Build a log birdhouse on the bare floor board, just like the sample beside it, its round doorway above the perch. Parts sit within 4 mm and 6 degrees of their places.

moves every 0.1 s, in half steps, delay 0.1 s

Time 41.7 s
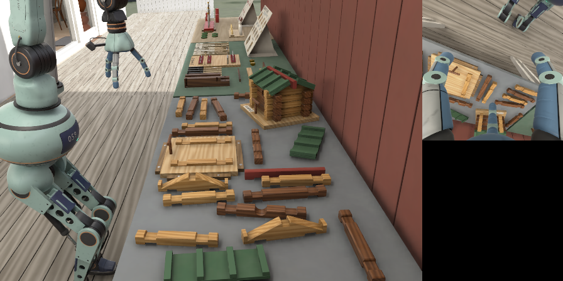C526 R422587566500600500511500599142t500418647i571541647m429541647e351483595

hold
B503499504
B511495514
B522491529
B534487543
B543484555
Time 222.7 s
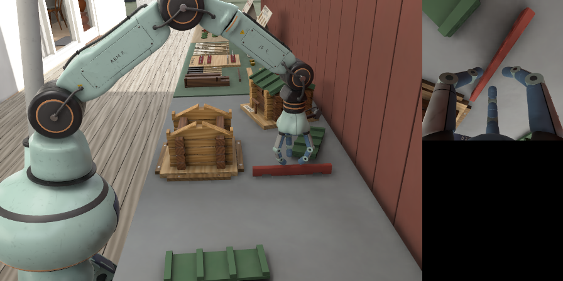C526 R553634499500600500501500400040t500472646i524514647m476514647e482524485

R501540498t500505500i495497500m505497500
R501532498
R500522500t500505500i495497500m505497500
R500510500t500505500i495497499m505497499
Rt500505500i495497499m505497499
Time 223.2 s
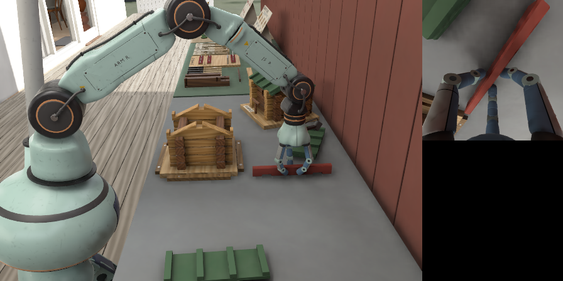C526 R553642498500600500501500400027t500478646i519511647m481511647e485528485

R500500500t500505500i495497500m505497500
Rt500499500m501500500
Rt500499500i496497500m499500500
Ri495496499
Ri495496500
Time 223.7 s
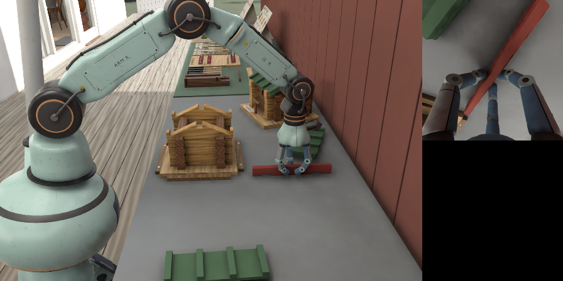C526 R553642498500600500501500400021t500478647i513508647m483510647e485528485

Rt500503499i498498499m502499499
Rt500507497i495496496m507496497
Rt500510496i492494494m511494495
Rm508495496
Rm504495498
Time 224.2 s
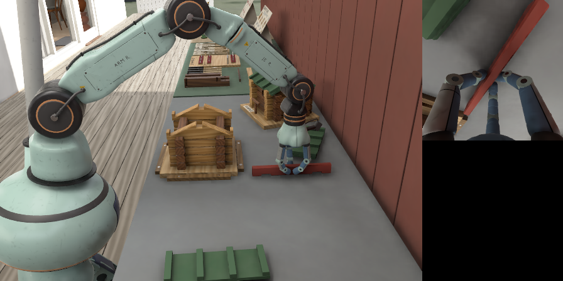C526 R553642498500600500501500400013t500480646i508508645m490508644e485528485

Ri495494497m503495498
Ri495494497m504496498
R500498500
R497482501500498500500
R489462505500494500500
R467440517500480500500
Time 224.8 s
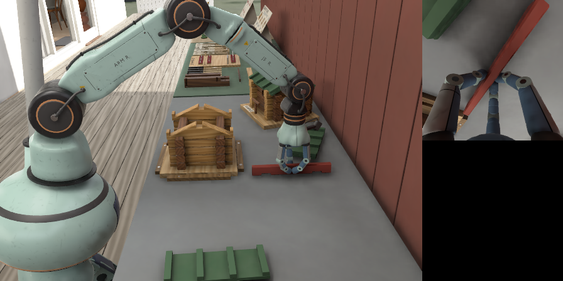C526 R553639499500600500502500400012t500480647i507508645m491508644e483525485

R446424527499464502500
R433414535499454502500
R427414538501448503500
R424414538501448506500
R423412540501448506500
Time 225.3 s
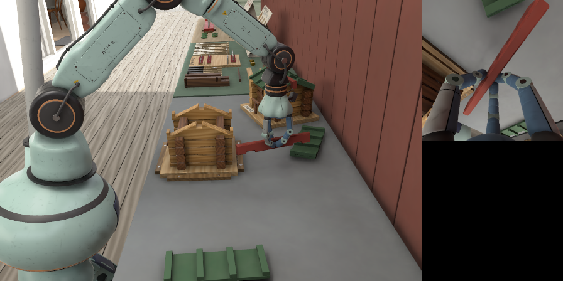C526 R536618507499600500539500408012t500480647i507507645m491508644e466506487

R419420542502444504500
R412426545502440504500
R407444546501436506500
R402462550501432506500
R401478552503432507500
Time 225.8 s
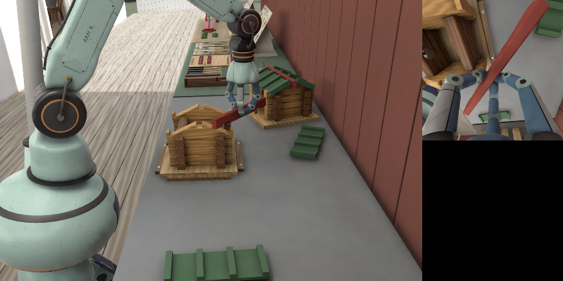C526 R513599518497600499582502443012t500480647i507507645m492508644e446493486

R401490552504432505500
R412500545504440505500
R428506536504450505500
R453514524502468504500
R473520516502482504500
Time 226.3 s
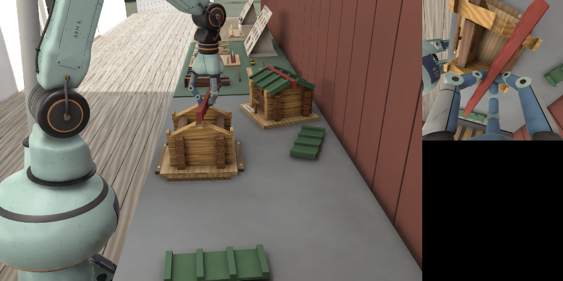C526 R489599530494600499600506495012t500480647i507507645m492508644e436489486

R488514507501492503500
hold
R500500500
R500500500502500501500
hold
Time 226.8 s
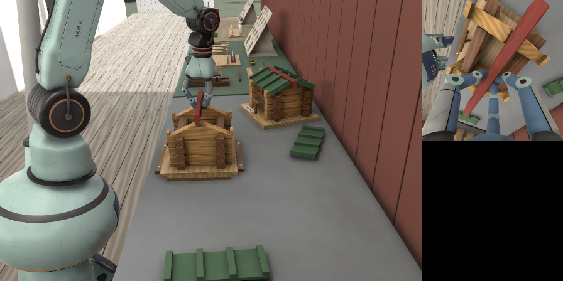C526 R488601531493600499600507499012t500480647i507507645m492508644e437489487

hold
R503512499499500502500
R504524501
R504526501
R502522501
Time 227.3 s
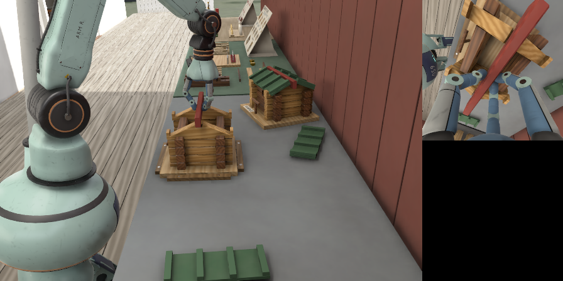C526 R489605531492600499600508499012t500480647i507507645m492508644e439490489

R500516500
R500512500
hold
hold
R500500500
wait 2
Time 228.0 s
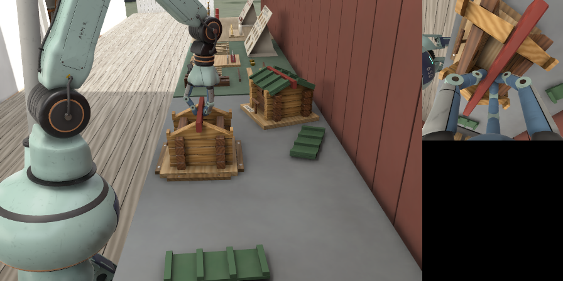C526 R489607531492600499600508499012t500480646i507507644m492508644e440491489

hold
Rm502496498
Rt500505497i500496498m499498499
R500502500t500499499i508501501m492502501
Rt500493500i516506502m485506503
Rt500493500i517506502m485506503
Rt500494501i512505502
Ri505503501
Rt500499500i501501500
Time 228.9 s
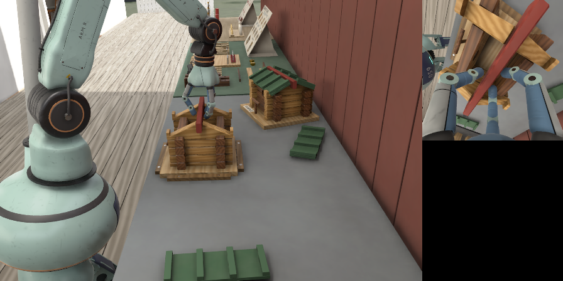C526 R489607531492600499600508499039t500472647i524514647m476514647e440491490

hold
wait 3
R499482497
R500464493500502500500
R501464477500508500500
R502474453498516499500t500494500i506503500m495503500
